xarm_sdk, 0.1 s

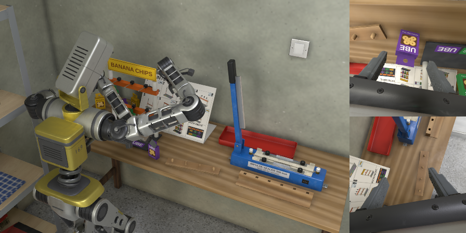R 406 -352 351, 24 -44 -87, -88 -48 0, 79. L 318 -174 119, 53 -12 -84, 23 97 0, 79. Base. Camera -1051 -997 1294, 75 37 -54, 44 -90 0
right.set_servo_cartesian([405.7, -351.8, 350.8, -179.9, -30.1, -61.5])
right.set_gripper_position(610)
left.set_servo_cartesian([317.8, -173.5, 119.0, 179.8, 32.8, 166.4])
left.set_gripper_position(612)
base.move(0.0, 0.0, 0.0)

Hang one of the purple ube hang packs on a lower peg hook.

right.set_servo_cartesian([405.7, -351.6, 351.0, -179.9, -30.1, -61.5])
left.set_servo_cartesian([330.3, -176.9, 101.0, 179.8, 32.8, 165.9])
base.move(-0.2, 0.0, 0.0)
